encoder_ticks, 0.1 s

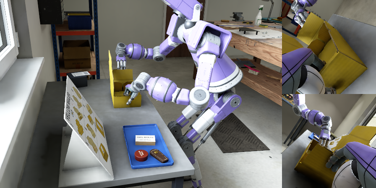R joints 46 45 -3 90 109 -86 -75, 458 -242 95, 7 47 -88, 12 87 47, 61, tips 15 9 125, 23 85 125, 6 85 125, -10 40 66. L joints 52 41 -32 110 74 -60 -63, 480 98 35, 35 -15 -93, 0 99 -15, 5, tips 15 -37 124, 23 -57 124, 6 -58 125, -11 -44 56. Torso joints 360. Base. Camera 703 1444 655, -20 -90 -39, -98 21 2
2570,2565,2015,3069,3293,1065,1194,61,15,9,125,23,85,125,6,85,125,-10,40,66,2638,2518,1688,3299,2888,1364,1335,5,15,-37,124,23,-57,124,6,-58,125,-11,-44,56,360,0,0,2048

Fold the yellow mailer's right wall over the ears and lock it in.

2623,2539,1967,3076,3281,1047,1215,61,15,9,125,23,85,125,6,85,126,-10,40,66,2635,2515,1685,3290,2890,1365,1329,0,17,-48,120,22,-54,123,6,-53,123,-11,-44,56,360,0,0,2048
